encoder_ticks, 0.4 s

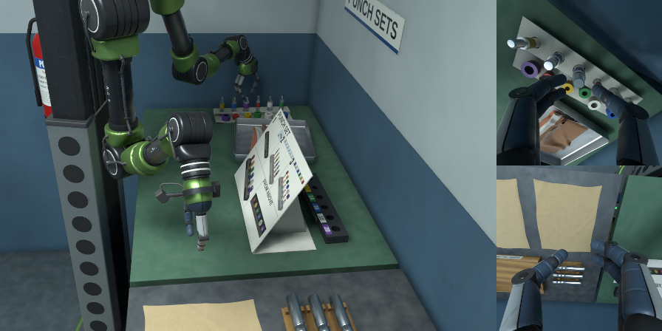R joints 44 -7 138 -16 -94 -162, 306 -477 1098, 0 0 -100, -37 93 0, 34, tips 0 -26 146, 12 25 147, -12 25 147. L joints 68 17 78 19 -60 150, 318 724 926, 0 -1 -100, 74 67 -1, 38, tips 0 28 145, 12 -27 147, -12 -27 147. Torso joints 759. Base. Camera 453 -1310 1798, -5 85 -52, 100 8 4
2547,1971,3618,1872,983,205,34,0,-26,146,12,25,147,-12,25,147,2821,2246,2938,2260,1362,3756,38,0,28,145,12,-27,147,-12,-27,147,759,0,0,2048

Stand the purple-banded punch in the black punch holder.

2546,1972,3617,1871,983,205,34,0,-26,146,12,25,147,-12,26,147,2821,2245,2916,2269,1388,3738,38,0,29,146,12,-27,147,-12,-27,147,759,0,0,2048
